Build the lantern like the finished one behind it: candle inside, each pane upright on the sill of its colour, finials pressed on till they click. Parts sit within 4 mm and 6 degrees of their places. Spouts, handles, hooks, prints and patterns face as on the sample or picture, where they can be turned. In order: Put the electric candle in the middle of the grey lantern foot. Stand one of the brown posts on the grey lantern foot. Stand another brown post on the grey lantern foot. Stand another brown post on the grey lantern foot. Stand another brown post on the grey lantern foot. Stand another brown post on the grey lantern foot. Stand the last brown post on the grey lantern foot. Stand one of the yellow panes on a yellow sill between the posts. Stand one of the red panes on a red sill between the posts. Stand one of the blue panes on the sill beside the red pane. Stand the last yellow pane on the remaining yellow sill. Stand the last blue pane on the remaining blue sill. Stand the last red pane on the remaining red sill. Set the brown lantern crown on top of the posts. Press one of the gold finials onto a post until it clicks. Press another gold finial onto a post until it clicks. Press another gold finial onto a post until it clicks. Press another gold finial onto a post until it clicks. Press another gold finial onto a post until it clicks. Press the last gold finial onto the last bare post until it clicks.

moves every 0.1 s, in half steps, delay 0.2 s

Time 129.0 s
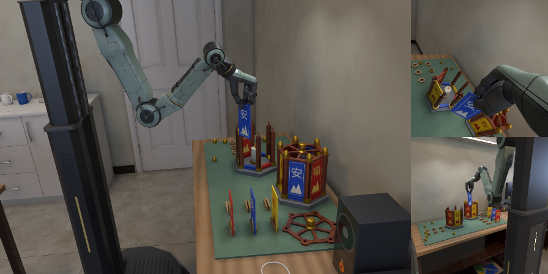C522 R535597582506600504584493553000t519546648i531563650m508564649r486552567e444598569

R541476590502474500500
R541486592502472500500
R541498594502472498500
R541508592500474498500
R539518588500474498500
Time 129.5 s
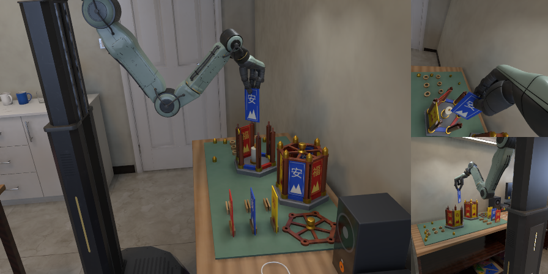C522 R546592607505600506568493573000t519546648i531563650m508564649r486552567e459590576

R538524582502476498500
R531526566502482498500
R523524549502486498500
R514518533502490498500
R509512518502494498500
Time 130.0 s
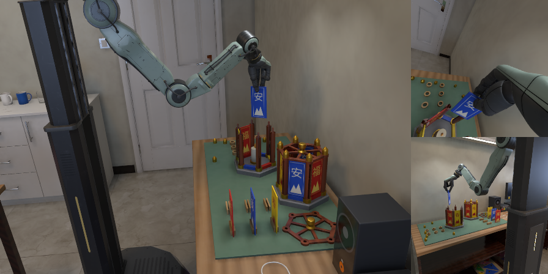C522 R555597628504600506551493585000t519546648i531563650m508564649r486552567e467584584

R504504508
hold
hold
hold
hold
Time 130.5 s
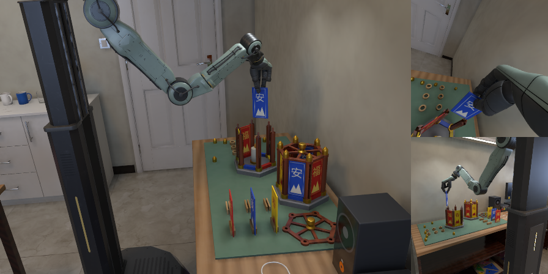C522 R556599631504600507549492587000t519546648i531563650m508564649r486552567e468584584

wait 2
R500508502
R500516504500502500500t502522491i497487494m499491496
R498528502
R498536500500502500500
R500538500
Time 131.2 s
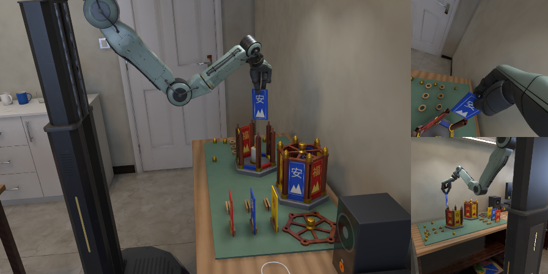C522 R556602631504600507550492586000t519546648i531562650m508565649r486552567e466585584

R500532500
R500520500
R498514500
Ri496489496m499488494
R500506500
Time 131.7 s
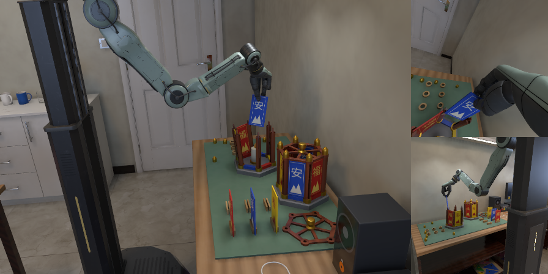C522 R556609631504600507550491586000t519547648i531561649m508566650r486552567e464587584

hold
hold
R498494500
R498484500
R500470500
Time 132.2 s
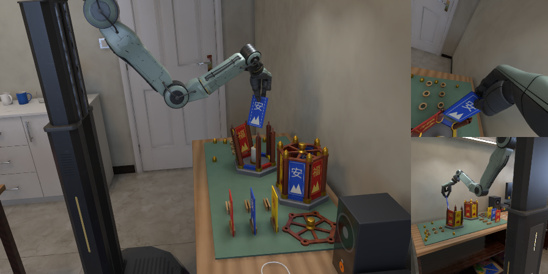C522 R556609631504600507550492586000t518547647i530563650m508566650r486552567e464587584

R500460500
R500462500t504521492i498487494
R500470500
R500480500
R500490500
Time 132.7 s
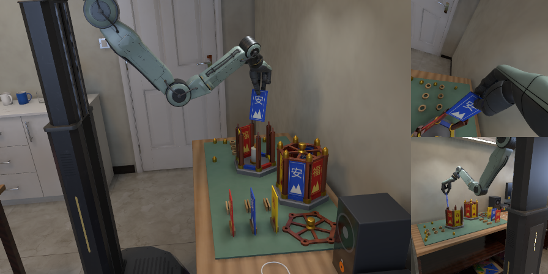C522 R556600631504600507550491586000t519547648i531562650m508565650r486552567e467585585

R500496500
hold
hold
hold
R500500500500500498500
R500502498500502496500
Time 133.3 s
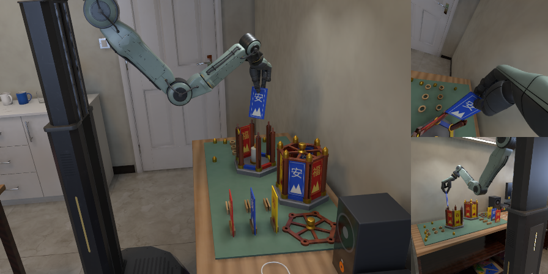C522 R556599631504600507550492586000t519547648i532562650m508565650r486552567e467584585

R500506498498504492500
R498506498499504490500
R498504498500504492500
R500502500500502494500
R500502500
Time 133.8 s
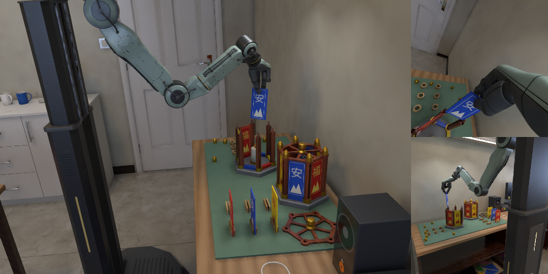C522 R556600631511599507552488584000t519547648i532562650m508565650r486552567e464587584

Rt505521492m499488493
hold
hold
hold
R500500498502504498500
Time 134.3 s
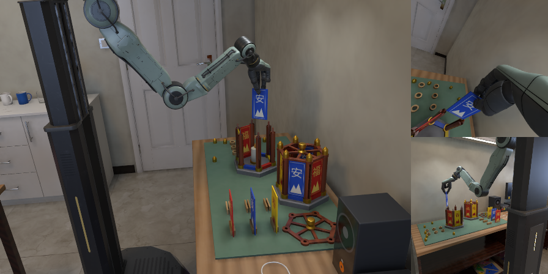C522 R556600631512599507552488584000t520547648i532562650m509565650r486552567e463587584

R500500498502506494500
R498498498502504492500
R498498500504504494500
R498500500
hold
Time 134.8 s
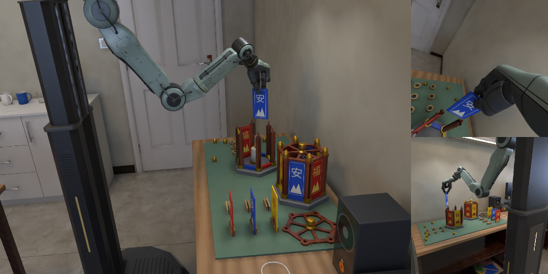C522 R556600630517598509555484582000t520547648i532562650m509565650r486552567e460590584

R500498500500500498500
R500500500
hold
hold
hold
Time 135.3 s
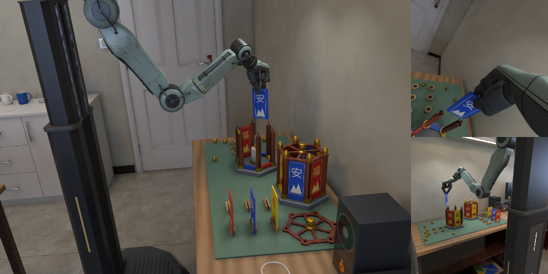C522 R556600631518598509555483582000t520547648i532562650m509565650r486552567e459590584

R498502496500498500500
R494506494500496500500
R494520494500496500500
R496532498
R498536500
R500534500
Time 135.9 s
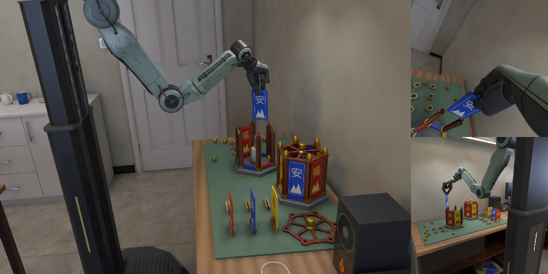C522 R555603629518598509553483583000t520547648i532562650m509565650r486552567e457591583

R500524500
R500512500
hold
hold
hold
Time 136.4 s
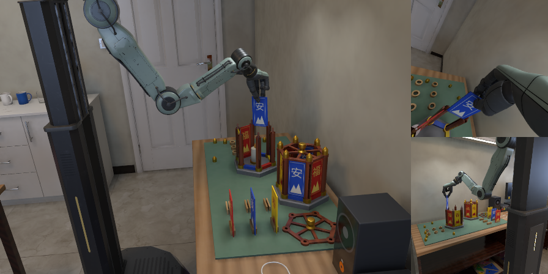C522 R555610629518598509553483583000t520547648i532562650m509565650r486552567e455592582

hold
R500510502498498502500
R502522502
R506540504498500504500
R508558504496500506500
R504574504
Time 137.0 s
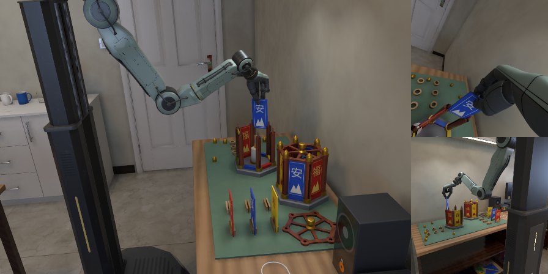C522 R555615630516598508553485584000t520547648i532562650m509565650r486552567e456592583

R502584502
R500590500
R500586498
R498568498
R498548500
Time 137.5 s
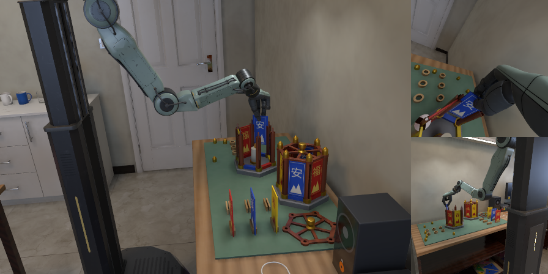C522 R556638630514599507553487584000t520547648i532562650m509565650r486552567e453594583

R500528500
R500514500
hold
hold
Rt504516494i496490496m499491495
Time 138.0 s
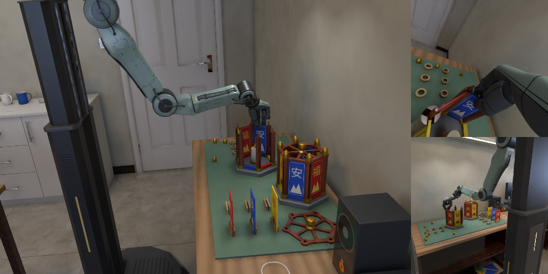C522 R556645630514599507553487584000t520547648i532562650m509565650r486552567e452594582

Rt501505499i499497499m500497499
R500498500t500499500i501500500m500501500
Ri501500500
Ri500501500m500501500
Rt500500499
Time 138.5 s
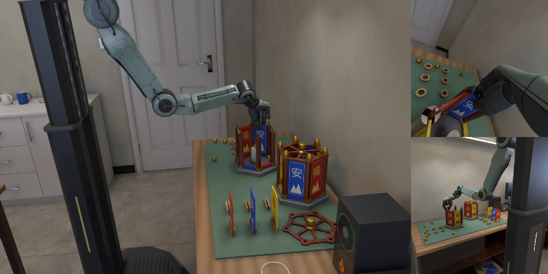C522 R556645630514599507553487584001t519544648i532564650m509566650r486552567e452594582

Rt500498499i500503499m500503499
R500498500t500493500i501510499m500508499r500498504
R500488500t500490501i499512500m499509500r500497507
R500474500t500493501i499509501r500497508
R500452500t500498501r500498507
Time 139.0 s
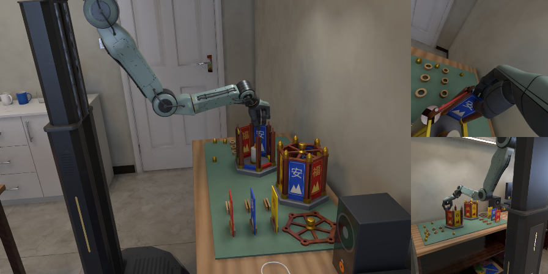C522 R556644630514599507553487584015t519539648i532572649m509573649r486550571e452594582

R500432498r500499506
R496416492500502500500r500500504
R493416480500506502500
R484440457500510502500
R477468435500514502500
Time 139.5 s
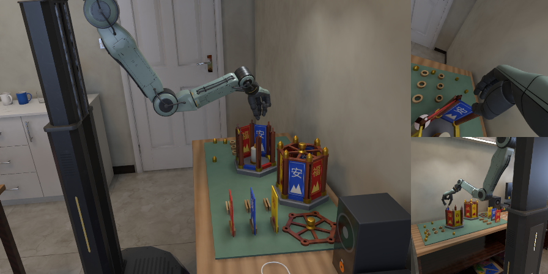C522 R555625628514599506554487583021t519536649i531576650m508576650r486548579e453594582

R470496416502518502500
R467514406502520504500
R469522400500520504500
R477524401500522502500
R483524399500522502500
